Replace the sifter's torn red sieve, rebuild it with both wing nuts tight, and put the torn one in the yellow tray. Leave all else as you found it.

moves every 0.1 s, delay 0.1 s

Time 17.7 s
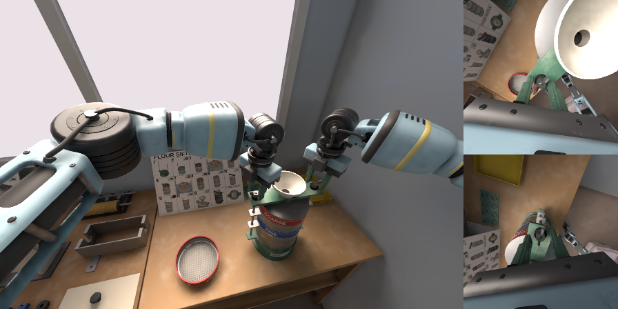C535 R569601346500600500564500423030e619548287 L519600338500600501564501423023e449535308

hold
hold
hold
R500499500500496500500 L499500500500497500500
R500499500500478500500 L499500500500479500500
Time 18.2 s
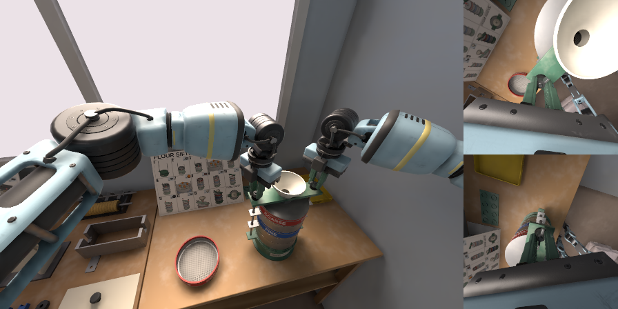C535 R569601346500600500564500423016e619548287 L519600338500600500564500423016e449535308

R500499500500458500500 L499500500500458500500
R500499500500449500500e501498499 L499500501500448500500
R500500500500450500526 L500500500500450500526
R500500500500468500500 L500500500500469500500
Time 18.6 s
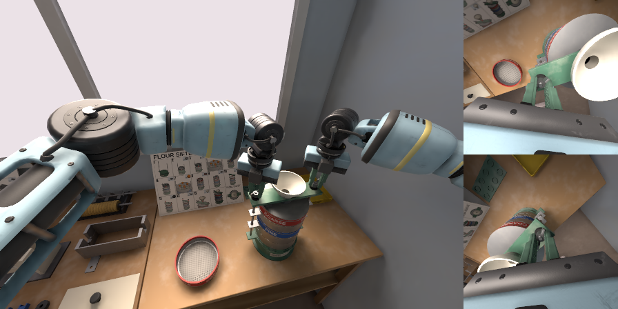C535 R569601346500600500592500462016e619548287 L519600338500600500593500462016e449533308

L500500500500488500500
R500500500500498500500
R501500498 L499500502
R506499489500499500500 L494499512500501500500
